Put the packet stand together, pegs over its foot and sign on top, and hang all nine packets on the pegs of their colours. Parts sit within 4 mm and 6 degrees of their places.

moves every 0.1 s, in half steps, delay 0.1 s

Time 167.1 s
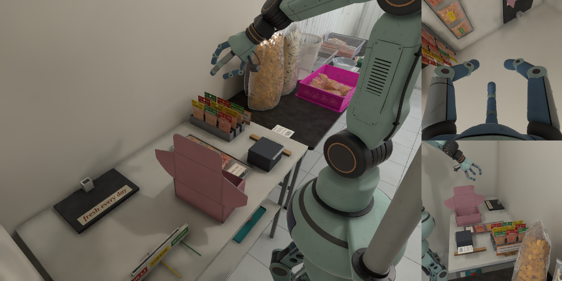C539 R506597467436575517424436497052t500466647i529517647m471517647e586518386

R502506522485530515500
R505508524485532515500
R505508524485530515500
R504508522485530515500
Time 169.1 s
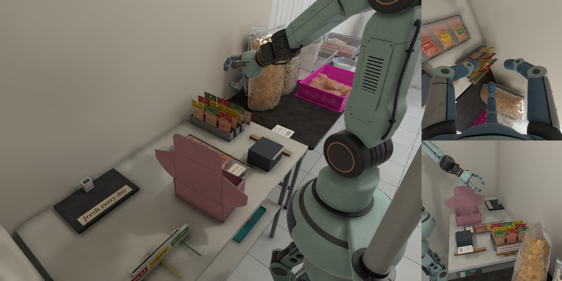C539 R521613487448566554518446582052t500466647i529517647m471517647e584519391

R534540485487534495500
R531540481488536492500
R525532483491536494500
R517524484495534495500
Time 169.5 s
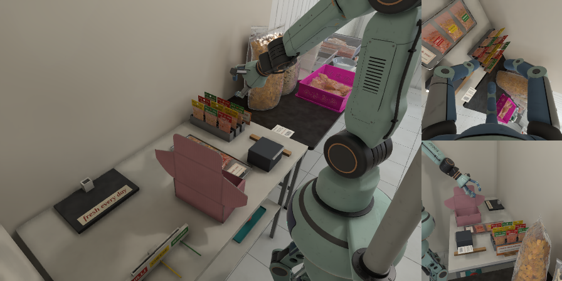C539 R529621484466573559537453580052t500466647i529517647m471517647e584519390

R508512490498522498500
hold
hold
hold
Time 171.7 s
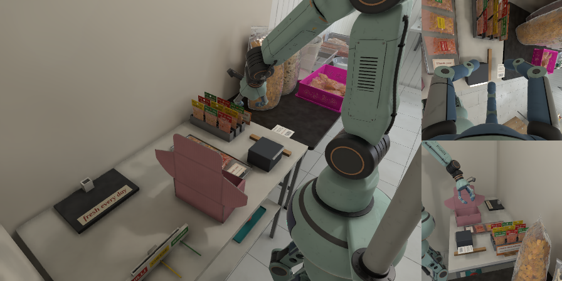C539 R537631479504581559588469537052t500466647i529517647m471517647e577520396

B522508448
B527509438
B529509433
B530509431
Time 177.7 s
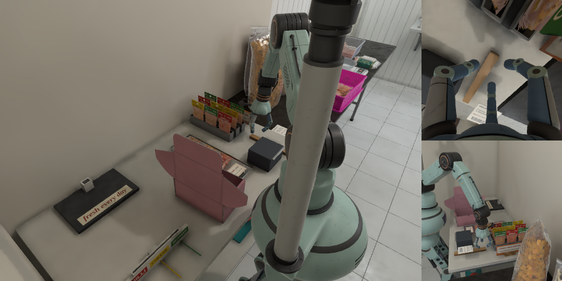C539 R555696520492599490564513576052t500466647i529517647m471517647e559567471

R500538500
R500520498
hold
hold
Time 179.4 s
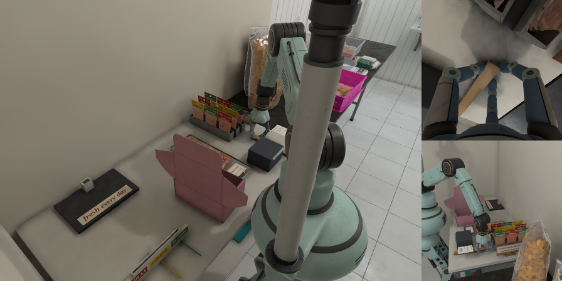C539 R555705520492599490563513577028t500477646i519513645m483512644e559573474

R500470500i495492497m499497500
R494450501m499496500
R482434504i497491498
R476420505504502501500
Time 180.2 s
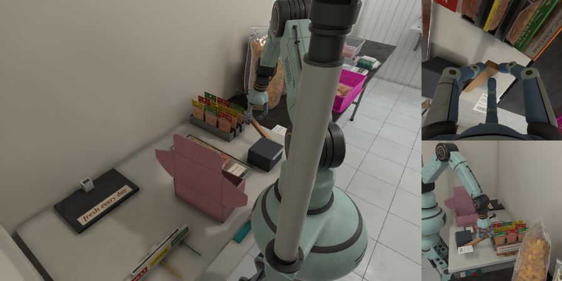C539 R549677522490599503567504574027t500477646i518511645m482511645e556554462

R454406493527508505500m505493497
R440416486527506505500m504493497
R430424477526504507500m503492497
R420434469524498507500
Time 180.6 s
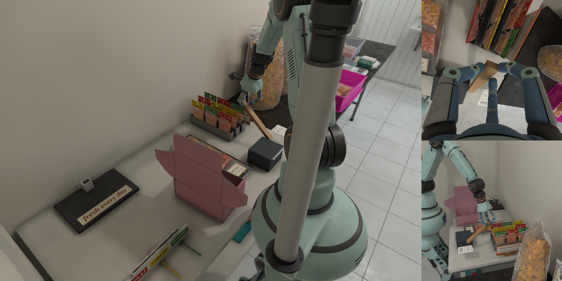C539 R537657520488596526571490570027t500477646i519509645m483513645e553538444

R417446464522496508500t500511495i493494496m501489497
R413458463520494508500t500509497i490496496m508495497
R408466460518490507500t500503500i493500498
R405472456516486507500t500495505i503505506m498506505
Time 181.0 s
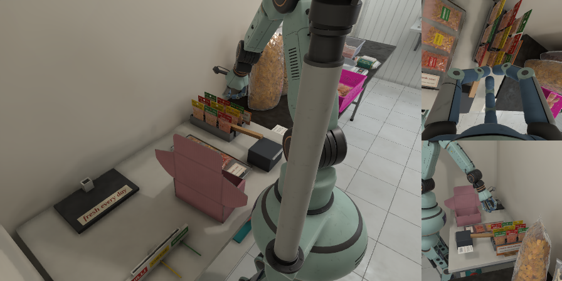C539 R519646513482589541569482570008t500489642i510504641m488504642e548529429

R405478452514484509500t500496504i505504506m496504505
R418484459512486508500t500498503i503502504m497502504
R455492479t500503501i498499501m502499501
Rt500504500i496498500m504498500
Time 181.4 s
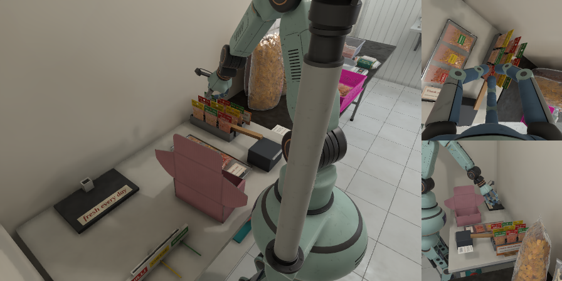C539 R500641504473584548562477575014t500486646i513507646m486508646e545526421

Rt500505500i496498500m504498500
Rt500505500i496498500m504498500
R500500500t500504500i496498500m504498500
Rt500504500i496498500m504498500
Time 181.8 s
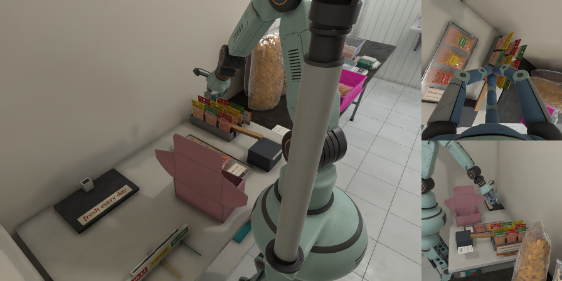C539 R500641504473584547562478575004t500491646i509505647m490506646e545526420

R513504502496500499500t500486500i511507500m490506500
R533508503489502494500t500473501i522513500m479512500
R557514509482504489500t500476500i521512500
R580522512474504485500i514508500
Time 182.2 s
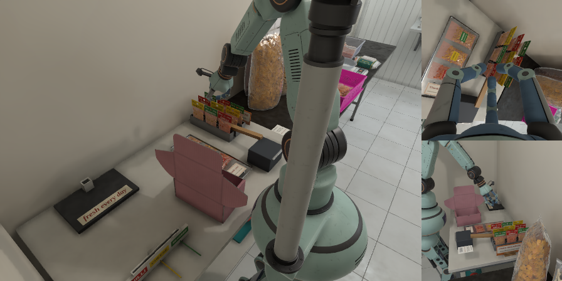C539 R505643504476587543562480576032t500475648i520512647m480512647e545526421

R591530514468504482500
R593534516467504480500
R589536519467506480500t500499500
R581540516468506482500
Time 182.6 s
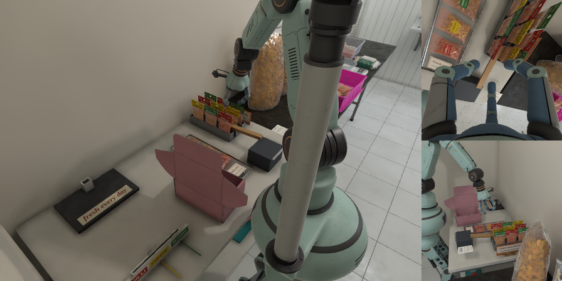C539 R525649507489597522563490577051t500467647i529517647m471517647e548529429

R570544514468504482500
R556546513467504480500
R539538510472504483500
R522526508479504488500
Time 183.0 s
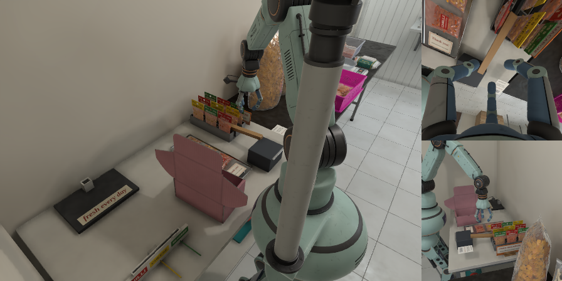C539 R539659509502600497565501576052t500466647i529517647m471517647e549538444

R509514504486502493500
hold
R500502498500500498500
hold
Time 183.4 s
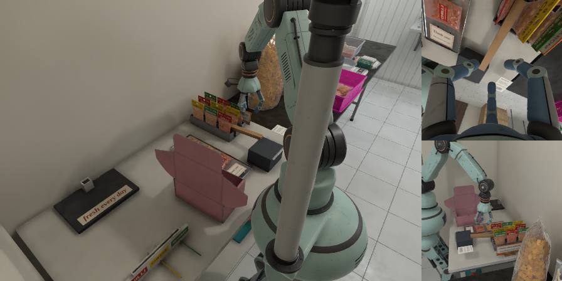C539 R541661510506599488566505575052t500466647i529517647m471517647e548544451

hold
R498522502
R498548502
R496570503
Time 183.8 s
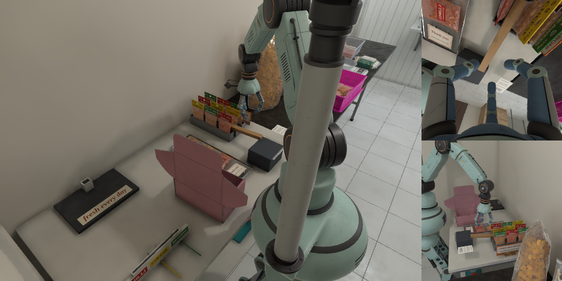C539 R541665510507599489566504575052t500466647i529517647m471517647e548544451

R496580503500500500500
R498580500
R498572500500500500500
R498556500
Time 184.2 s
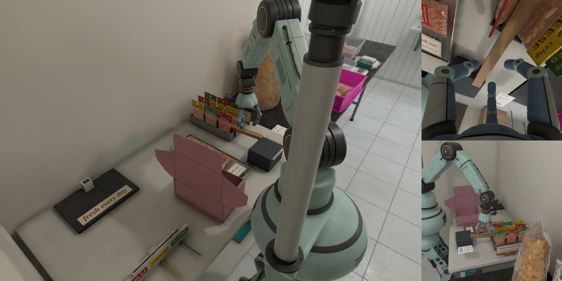C539 R541682510507599488566504575052t500466647i529517647m471517647e546553459

R498538500
R500518500
hold
hold
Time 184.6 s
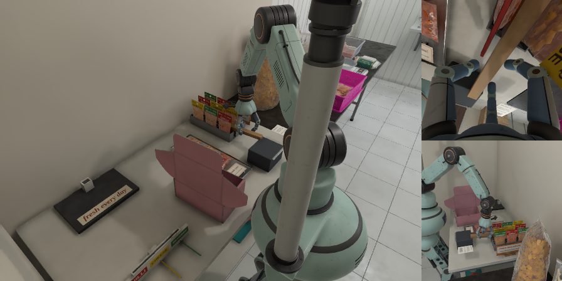C539 R540689510507599488566504575052t500466647i529517647m471517647e545559463

R500500500t500506500i495497500m504497500
hold
Rt500506500m504497500
Rt500506500i495497500m505498500
Rt500506500i495497500m505498500
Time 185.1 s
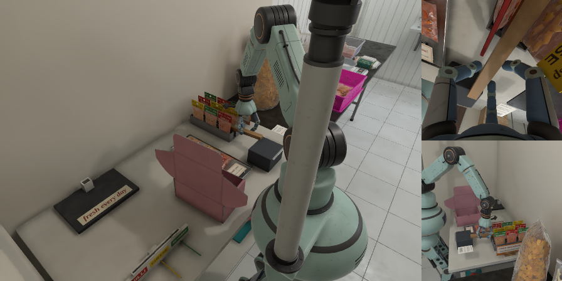C539 R540689510507599488566504575042t500472647i525515647m474514647e545559463

Rt500506500i495497500m505498500
Rt500501500i499499500m505497500
Rt500500499
Rm505496499
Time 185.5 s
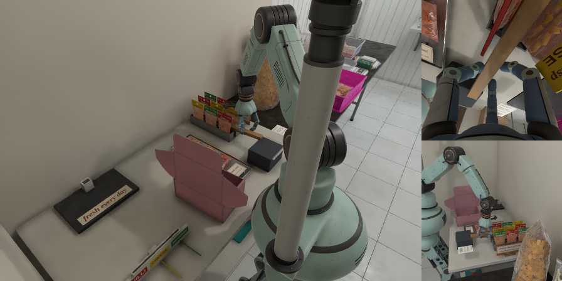C539 R540689510507599488566504575033t500476648i521513647m479513647e545559463

Rm505496499
Rm505496499
Rt500503499i496498499m502498499
Rt500508497i491495496m506495496
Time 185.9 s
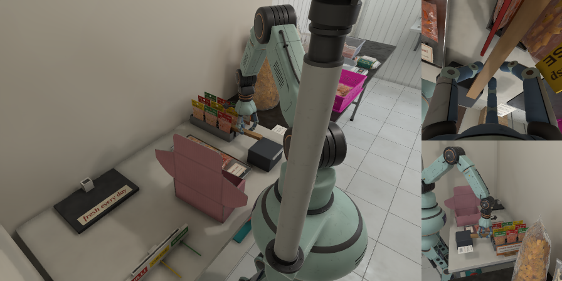C539 R540689510507599488566504575032t500474647i521513647m483511647e545559463

Rt500512495i487492494m510492494
R500496500t500513495i489492494m511491494
R500482500t500513495i494493497m509491495
R500462500t500512496i494493496m508492495
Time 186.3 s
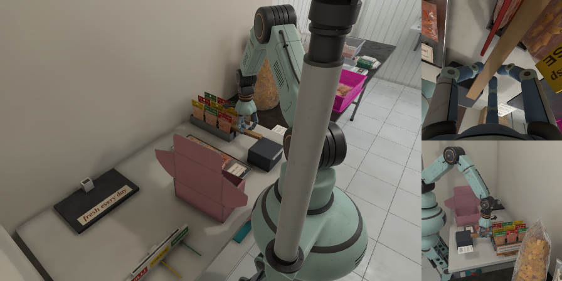C539 R540689510507599488566504575022t500475646i513510644m488510645e545559463

R500446500
R500432500
R500422500
R498416498500500500500
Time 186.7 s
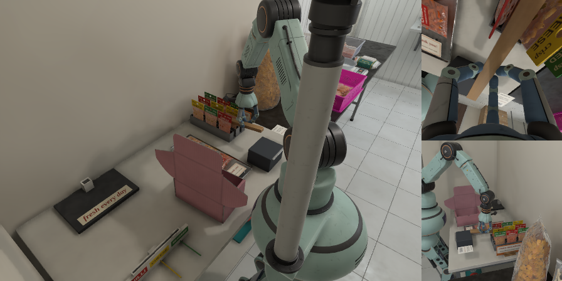C539 R540677510507599488566504575020t500475647i511510643m490510644e546552458

R484418491502498502500i496494497m504492497
R467426480507498505500
R442444467512496508500
R422462457515492511500
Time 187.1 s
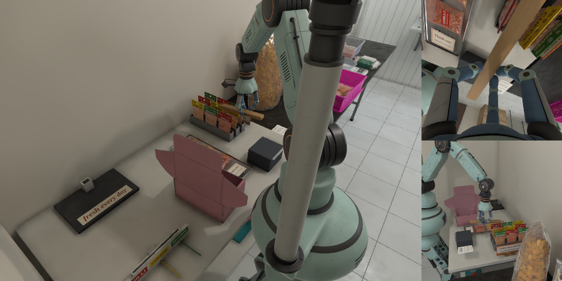C539 R537660508505599491565503576020t500475647i511510643m491510644e547542448

R410470451517492513500
R410472451519492514500t500513495m503491497
R408472451518490517500
R409474453518490517500
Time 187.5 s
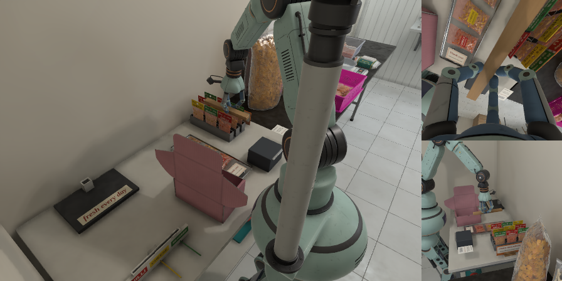C539 R518653498497600505561498580020t500475647i511510643m491510644e543533434

R405478454518492519500
R407480454516492519500i497493498
R407480454517492521500
R408480451517490521500
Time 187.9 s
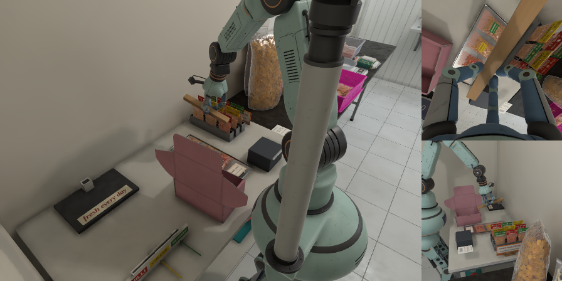C539 R497647488483597518556494583020t500475647i511510643m491510644e541528422

R408482449516488519500
R408484449516486519500
R406486450516486519500i497492497m502490497
R407488445518484519500
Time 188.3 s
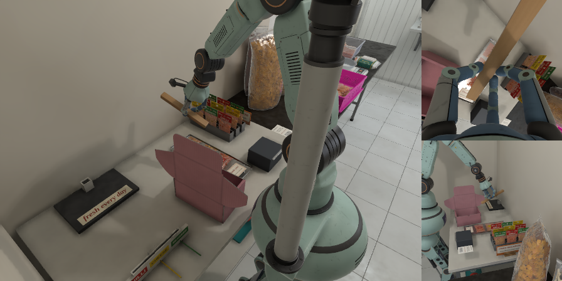C539 R477643478468590528549491586020t500475647i511510644m490510644e539526415

R407488443516484519500
R408490441517484521500t500512495i496494497m506493496
R410492441515484522500
R408494437512484520500
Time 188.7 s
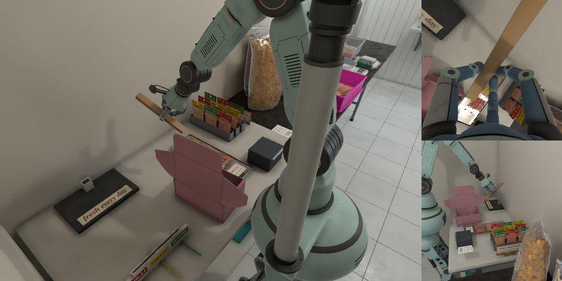C539 R457641467452581534541486590020t500475647i511510643m490510644e535526411

R408496437512486520500
R409498435511488522500
R412502438509492525500m504492496
R412508438508494527500
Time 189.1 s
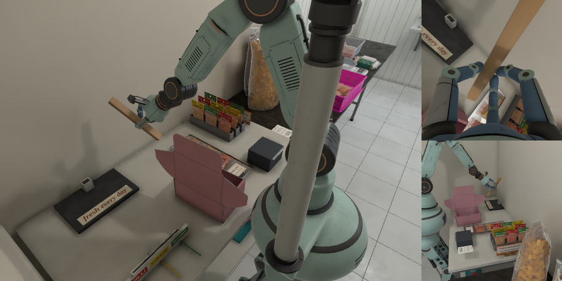C539 R437640453437569536534483592019t500475647i511510643m491510644e526529408

R411514443506498527500
R409520445504500530500
R410530449506504531500
R411538455506506531500
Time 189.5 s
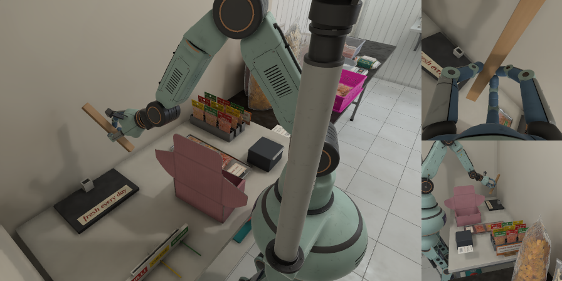C539 R417642440424553538536485592019t500475647i511510643m492510643e512537406

R410548461507510533500m503492497
R414556469507512535500
R419562474509512535500
R427564480509512535500
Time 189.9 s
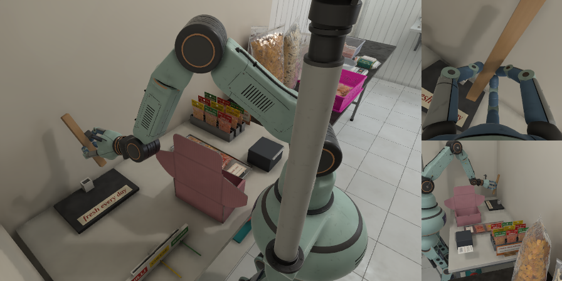C539 R397651432417531546545490589019t500475647i510510643m492510643e491555400

R436568485509512535500
R447564488509512533500
R462552493508510527500
R477534499506506517500
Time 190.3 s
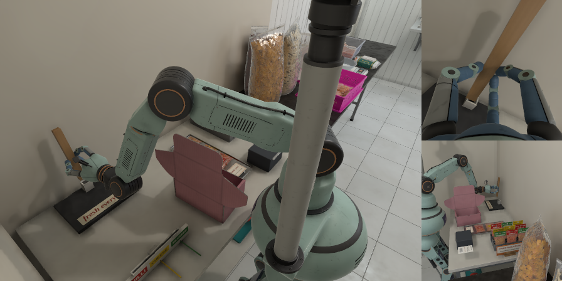C539 R383663428417507555555497584019t500475647i510510643m492510643e476582395

R490518502502504510500i496493497m502491497
hold
hold
R500500500i496494497m504493496
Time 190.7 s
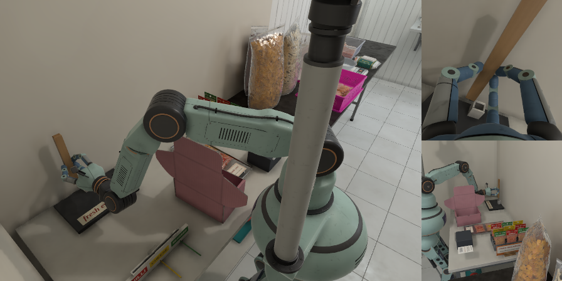C539 R379668428419498558558501582019t500475647i510510643m491510643e473593393

R500502502500498500500
R509506513500494500500
R519510525502490500500
R525512532502488500500
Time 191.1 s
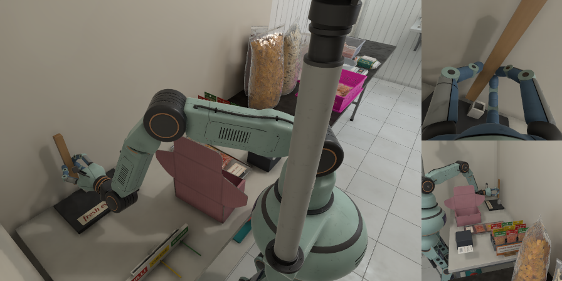C539 R380668429417498556556500583019t500475647i510510643m491510643e473593394

R524516530500488498500
R516518519
R506520509500496500500
R500528502
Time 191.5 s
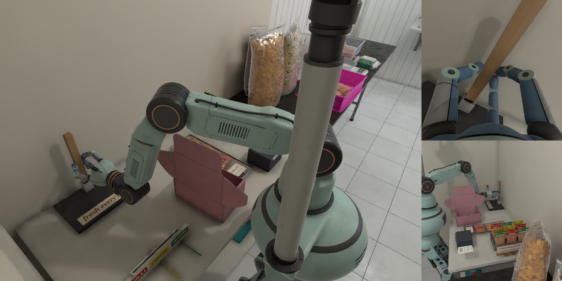C539 R385672435413499550550500587019t500475647i510510643m491510643e474593401

R500534500
R500540500
R500540500
R500530500
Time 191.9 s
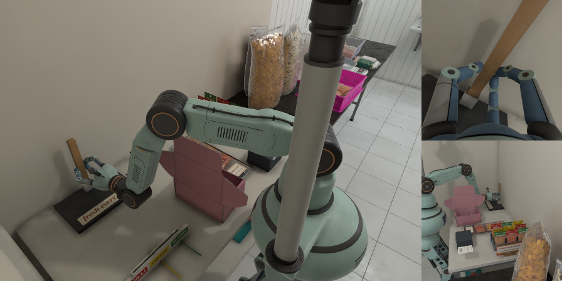C539 R385679435413498549549500587019t500475647i509510643m492510643e473599402

R500518502
R500510502
hold
hold
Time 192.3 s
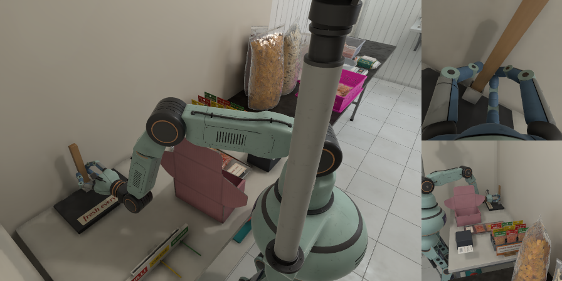C539 R385683435413498549549500587018t500475647i509510643m492510642e472604402

Rt500511496i499496499m502495499
Rt500504498i507500502m493500502
Rt500495500i516505504m484506504
Rt500493500i518507504m480508504
Rt500493500i517507503m482506503
Ri509504501m491503501
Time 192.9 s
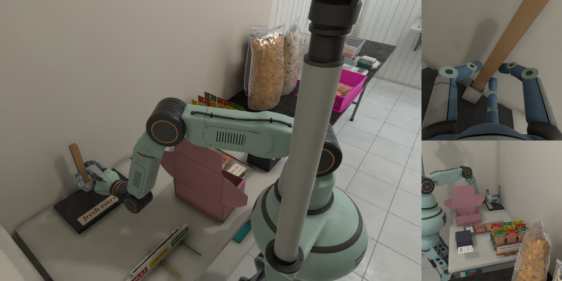C539 R385684435413499549549500587036t500471647i521513646m480514646e472604402

Rt500499500i503501500
hold
hold
hold
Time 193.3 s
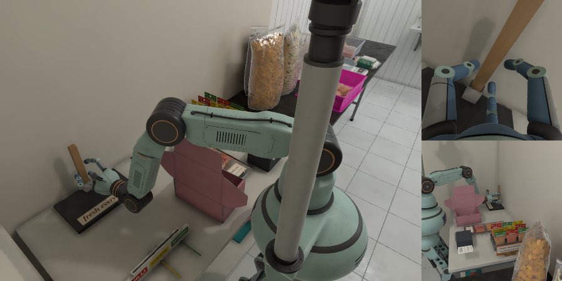C539 R385683435413499549549500587051t500467647i529517647m471517647e472604402

R504488497
R511466494
R520442486502498498500
R527426474502492491500
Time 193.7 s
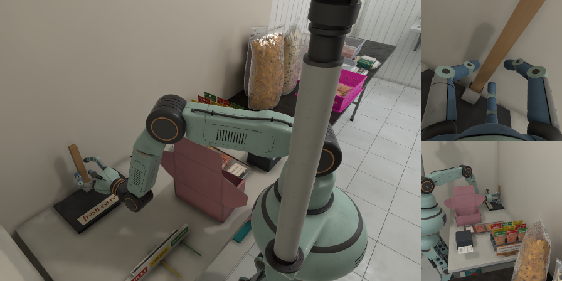C539 R386680434413498549549500587051t500467647i529517647m471517647e472600402

R535424460503486485500
R544436446504480481500
R550448437505474476500
R550460437507472474500
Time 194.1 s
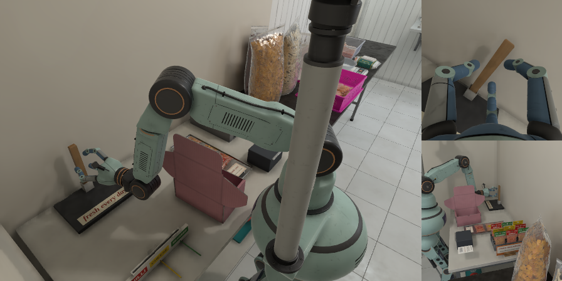C539 R394665425409506540540493592051t500467647i529517647m471517647e478578400

R549468439507472474500
R549474439505472474500
R549480439505472474500
R549484439507472472500
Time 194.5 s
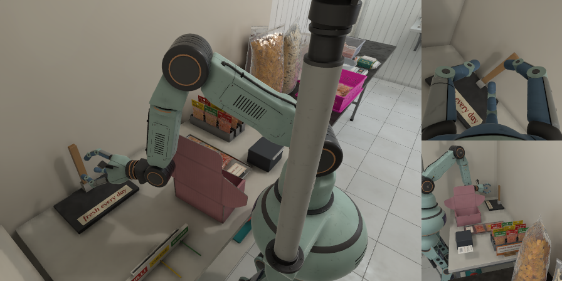C539 R405658411405523521518483597051t500467647i529517647m471517647e488559399

R550488443507472472500
R552494445507472474500
R555500448507472474500
R555502450505472473500
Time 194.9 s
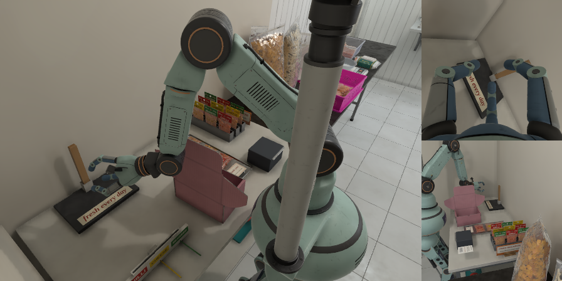C539 R415655400408539506497478598051t500467647i529517647m471517647e498546397

R558506454505472473500
R563510457507472472500
R565512458507472472500
R566516462505474474500
